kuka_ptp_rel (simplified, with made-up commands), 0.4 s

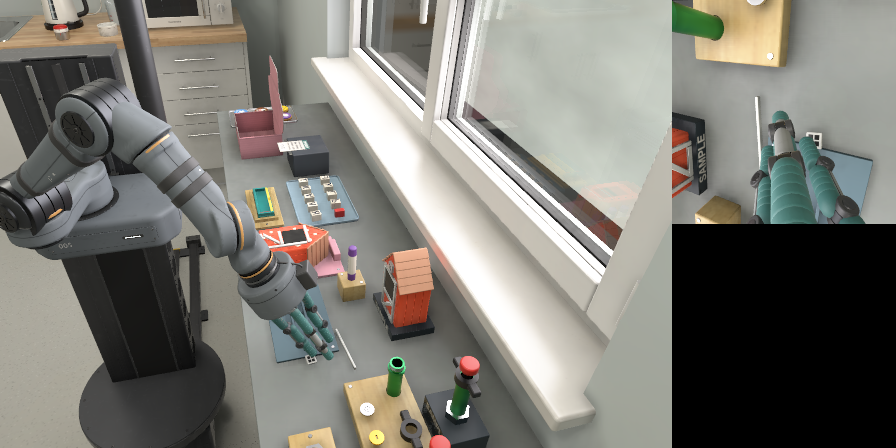R joints 11 -68 42 96 24 21 -21, 468 439 866, 11 45 -89, 74 -64 -23, 30. Torso joints 709. Camera 1037 318 1557, -79 20 -58, 24 97 1

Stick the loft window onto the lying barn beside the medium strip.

PTP_REL {A1 -16.35, A2 19.07, A3 0.17, A4 -7.28, A5 -21.58, A6 21.52, A7 11.00}
